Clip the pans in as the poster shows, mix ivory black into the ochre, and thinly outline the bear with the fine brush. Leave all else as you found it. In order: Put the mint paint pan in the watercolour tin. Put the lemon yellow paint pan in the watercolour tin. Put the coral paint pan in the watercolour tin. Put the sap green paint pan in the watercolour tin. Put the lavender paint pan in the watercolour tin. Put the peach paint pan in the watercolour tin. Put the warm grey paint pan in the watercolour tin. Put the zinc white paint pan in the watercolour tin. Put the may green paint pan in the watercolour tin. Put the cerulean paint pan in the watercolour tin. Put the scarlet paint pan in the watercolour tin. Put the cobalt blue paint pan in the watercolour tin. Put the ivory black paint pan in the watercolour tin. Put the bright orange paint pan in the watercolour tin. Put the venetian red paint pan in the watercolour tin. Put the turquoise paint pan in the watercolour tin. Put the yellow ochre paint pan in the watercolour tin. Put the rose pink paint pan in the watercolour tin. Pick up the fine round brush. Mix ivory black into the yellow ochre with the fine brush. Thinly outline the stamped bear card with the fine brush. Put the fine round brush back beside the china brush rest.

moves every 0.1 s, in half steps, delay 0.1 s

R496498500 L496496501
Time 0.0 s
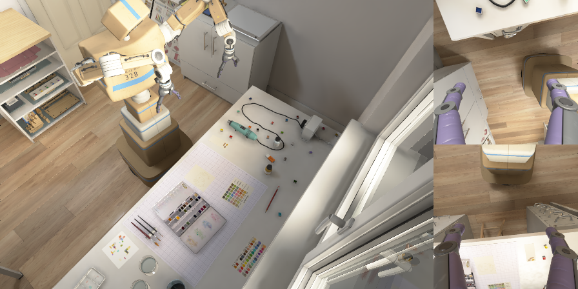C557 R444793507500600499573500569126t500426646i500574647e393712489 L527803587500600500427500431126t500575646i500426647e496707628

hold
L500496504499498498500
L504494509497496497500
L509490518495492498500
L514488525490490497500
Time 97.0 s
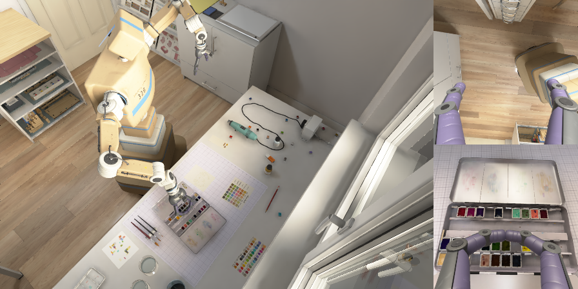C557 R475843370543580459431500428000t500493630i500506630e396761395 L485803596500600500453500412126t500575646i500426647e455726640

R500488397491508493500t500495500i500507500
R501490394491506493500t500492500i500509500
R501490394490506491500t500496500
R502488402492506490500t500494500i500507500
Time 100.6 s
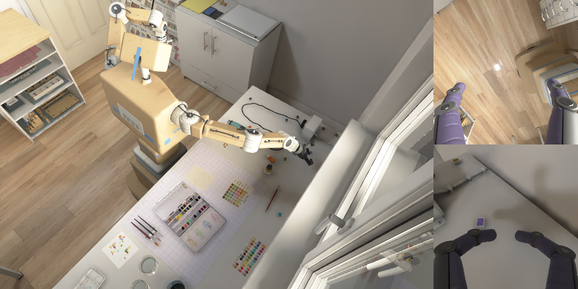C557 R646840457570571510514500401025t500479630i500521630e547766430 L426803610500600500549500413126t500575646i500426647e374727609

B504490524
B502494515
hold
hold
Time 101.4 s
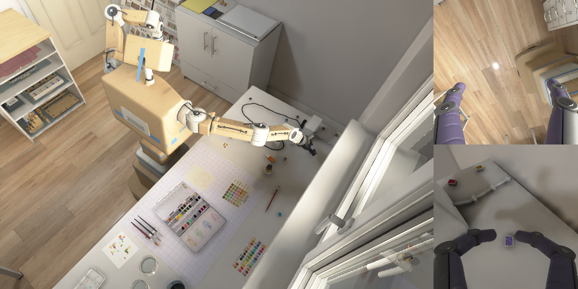C557 R651840470569571514520500402025t500479630i500521630e556766439 L422803608500600500554500416126t500575646i500426647e369726604

R497522488
R498518490
R496508495
hold
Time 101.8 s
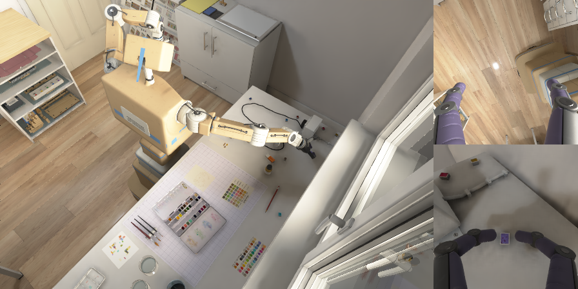C557 R651845468569571514520500402025t500479630i500521630e556768440 L422803608500600500554500416126t500575646i500426647e369726604

hold
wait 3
R498494501
hold
hold
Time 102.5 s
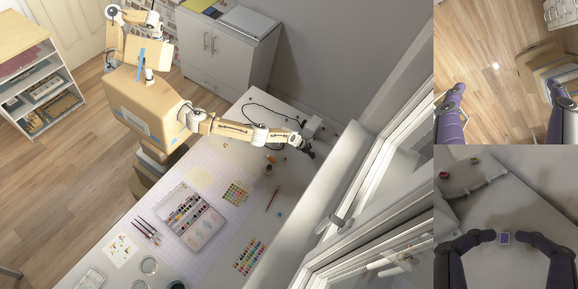C557 R651845468569571514520500402025t500479630i500521630e556769440 L422803608500600500554500416126t500575646i500426647e369726604

hold
R496510501
R494522502
R494524502
R496516500
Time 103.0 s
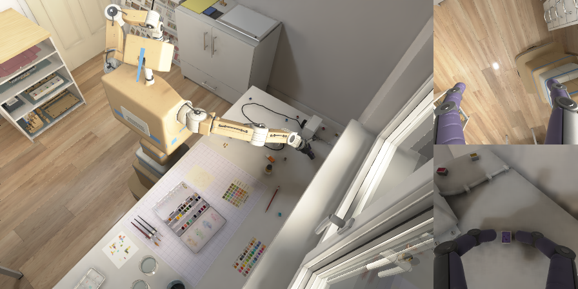C557 R651849468569571514520500402025t500479630i500521630e556770441 L422803608500600500554500416126t500575646i500426647e369726604

R496506500
hold
hold
Rt500506500i500495500
R497496499
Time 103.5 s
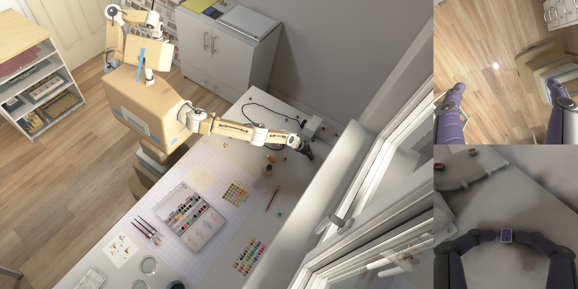C557 R651851468569571514520500402025t500479630i500521630e556772442 L422803608500600500554500416126t500575646i500426647e369726604

Ri500495500
Rt500503500i500495500
Ri500495500
Rt500502500i500495500
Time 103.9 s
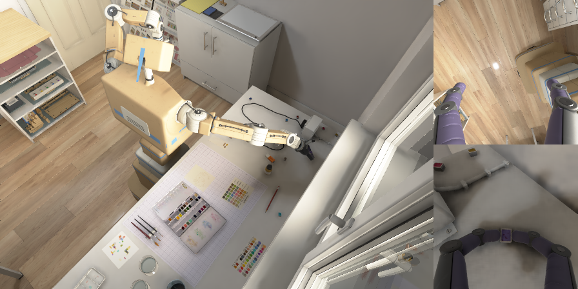C557 R651851468569571514520500402013t500485630i500515631e556772442 L422803608500600500554500416126t500575646i500426647e369726604

Rt500499499i500499499
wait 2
Rt500502500i500498500
Ri500498500
hold
Rt500501500i500498499
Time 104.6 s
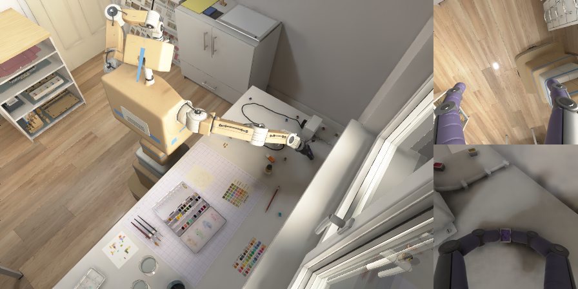C557 R651851468569571514520500402013t500485630i500514631e556772442 L422803608500600500554500416126t500575646i500426647e369726604

hold
R497486499
R497474499
R497458499
R496450501
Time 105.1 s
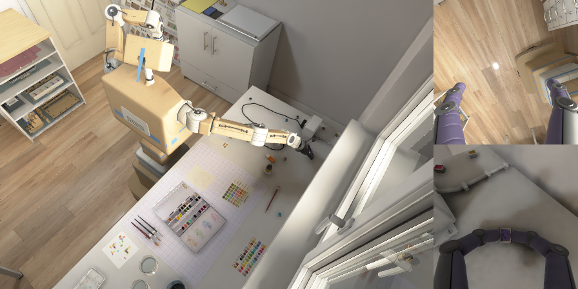C557 R651849468569571514520500402013t500485630i500514631e556771441 L422803608500600500554500416126t500575646i500426647e369726604

R496452501
R496466501500498500500
R497480499
hold
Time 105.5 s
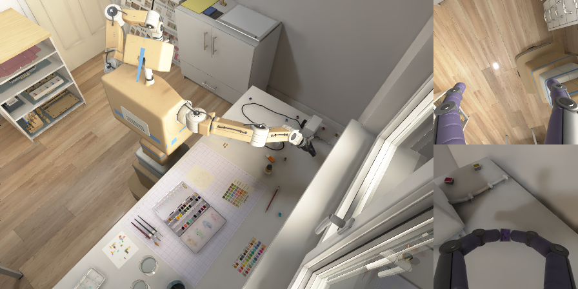C557 R651841468569571514520500402013t500485630i500514631e556766438 L422803608500600500554500416126t500575646i500426647e369726604

R497494499
hold
hold
B497502495
B493507484
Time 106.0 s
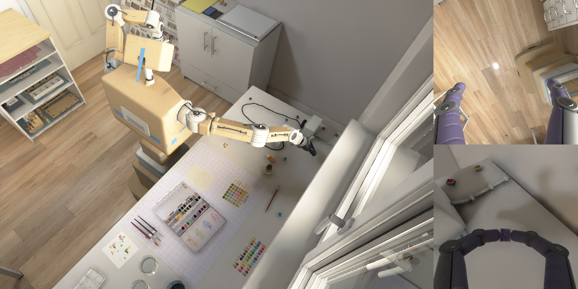C557 R651840468569571515521500402013t500485630i500514631e556766437 L422803608500600500554500416126t500575646i500426647e369726604

B488513472
B483518460
B479523450
B475528439
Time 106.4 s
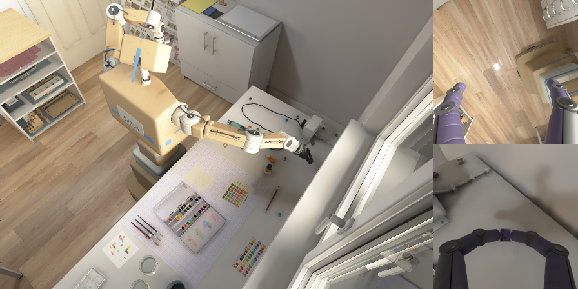C557 R643840451570571509514500401013t500485630i500514631e545765427 L424803608500600500548500412126t500575646i500426647e371726607

B472532431
B469534425
B467536421
B466538418
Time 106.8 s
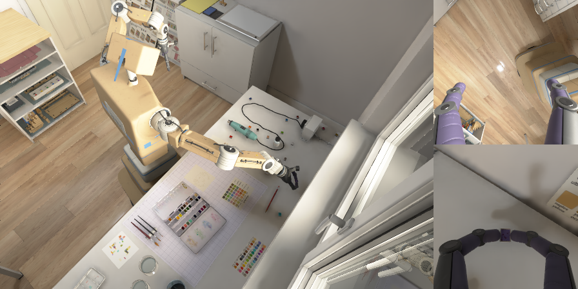C557 R614840410570571496494500400013t500485630i500514631e514766405 L430803605500600500530500405126t500575646i500426647e377726614

B466539416
B467538419
B468536422
B470534426
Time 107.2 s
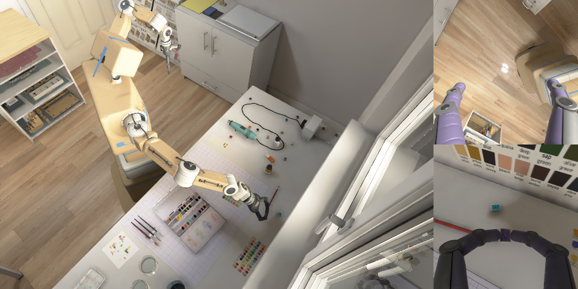C557 R569840367568571480472500404013t500485630i500514631e471766386 L435803600500600500507500400126t500575646i500426647e387726621

B472531433
B476527442
B479523450
B484517462
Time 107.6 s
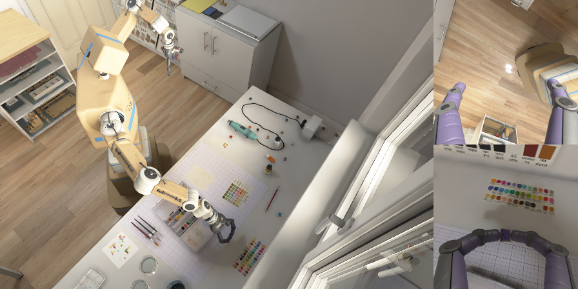C557 R521840339562571466452500412013t500485630i500514631e426766378 L439803594500600500486500401126t500575646i500426647e397726625

B488512473
B494506486
hold
hold
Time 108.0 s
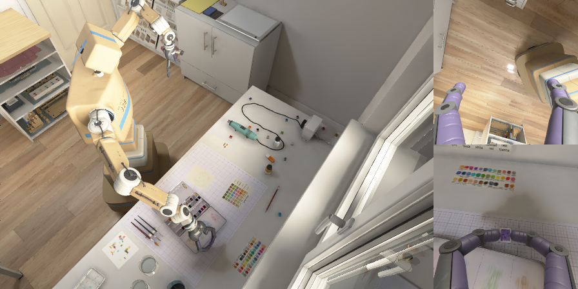C557 R505840332560571462446500416013t500485630i500514631e416766377 L440803592500600500480500402126t500575646i500426647e399726626

hold
hold
hold
hold
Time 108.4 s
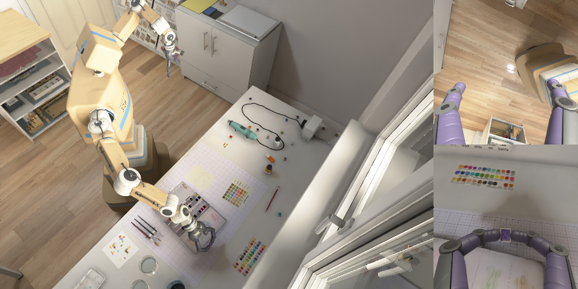C557 R505840332559571462446500416013t500485630i500514631e416766377 L440803592500600500479500402126t500575646i500426647e399726626

hold
R489496526500504500500
R476496553500506500500
R463496579500510500500
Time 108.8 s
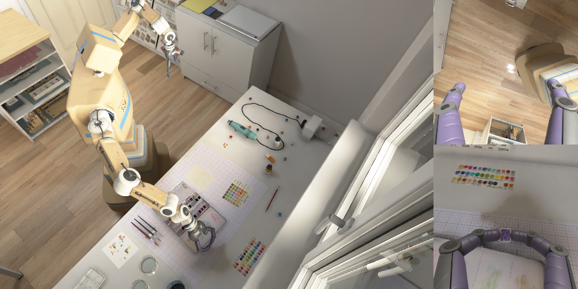C557 R505840334559571462445500416013t500485630i500514631e415765376 L440803592500600500480500402126t500575646i500426647e399726626

R457498597500512500500
R454498607500514500500
R452498607500514500500
R456502600500514500500
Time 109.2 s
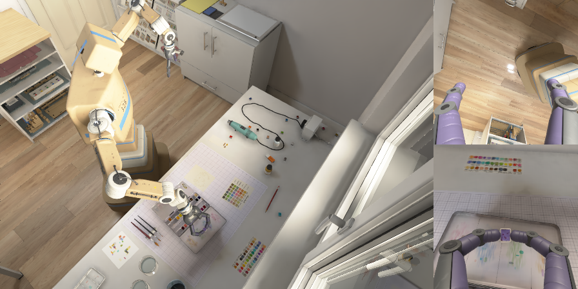C557 R497840352556571457439500421013t500485630i500514631e408763373 L440803592500600500480500402126t500575646i500426647e399726626

R461506591500512500500
R473512562501510502500
R483516539
R491514516
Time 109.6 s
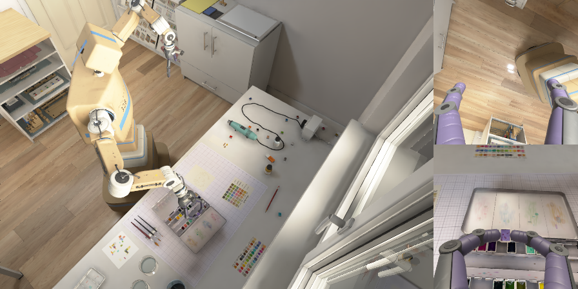C557 R489841369553570452433500426013t500485630i500514631e411764374 L440803592500600500480500402126t500575646i500426647e399726626

R494506507
R497498503500502500500
hold
hold
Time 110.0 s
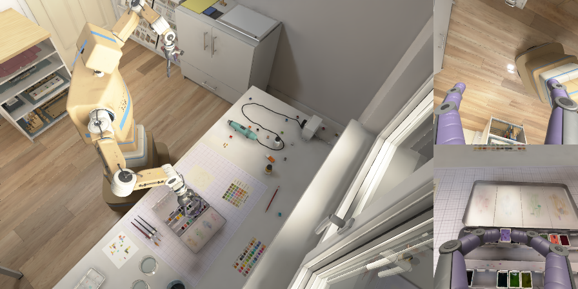C557 R488844371552571452432500427013t500485630i500514631e413764375 L440803592500600500480500402126t500575646i500426647e399726626

hold
hold
R497496499
hold
R496496500
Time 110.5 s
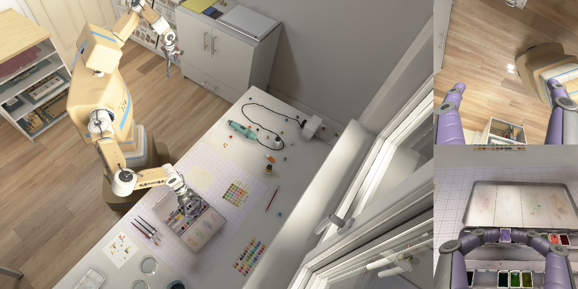C557 R488844371551571452432500427013t500485630i500514631e413764375 L440803592500600500480500402126t500575646i500426647e399726626

hold
hold
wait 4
R499506503500498500500
R499514503
